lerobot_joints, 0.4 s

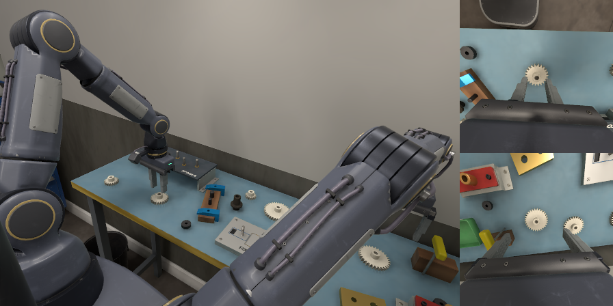R joints 11 49 -7 45 -14 81 -14, 613 -400 128, 0 0 -100, 0 100 0, 110. L joints -3 26 -8 109 -23 45 12, 431 251 57, 0 0 -100, 0 100 0, 37. Torso joints 523. Base. Camera -49 -303 561, 76 46 -46, 55 -83 7
{"right_j1.pos": 11.2, "right_j2.pos": 49.5, "right_j3.pos": -7.4, "right_j4.pos": 44.7, "right_j5.pos": -13.8, "right_j6.pos": 80.8, "right_j7.pos": -14.2, "right_grip.pos": 100, "left_j1.pos": -2.9, "left_j2.pos": 26.5, "left_j3.pos": -8.3, "left_j4.pos": 109.2, "left_j5.pos": -23.1, "left_j6.pos": 45.2, "left_j7.pos": 12.0, "left_grip.pos": 34, "t1.pos": 522.7, "forward.pos": 0.0, "left.pos": 0.0, "turn_left.pos": 0.0}

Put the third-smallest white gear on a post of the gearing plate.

{"right_j1.pos": 11.2, "right_j2.pos": 49.5, "right_j3.pos": -7.4, "right_j4.pos": 44.6, "right_j5.pos": -13.8, "right_j6.pos": 80.8, "right_j7.pos": -14.2, "right_grip.pos": 100, "left_j1.pos": -2.1, "left_j2.pos": 29.6, "left_j3.pos": -8.9, "left_j4.pos": 109.7, "left_j5.pos": -23.8, "left_j6.pos": 41.3, "left_j7.pos": 12.5, "left_grip.pos": 34, "t1.pos": 522.7, "forward.pos": 0.0, "left.pos": 0.0, "turn_left.pos": 0.0}
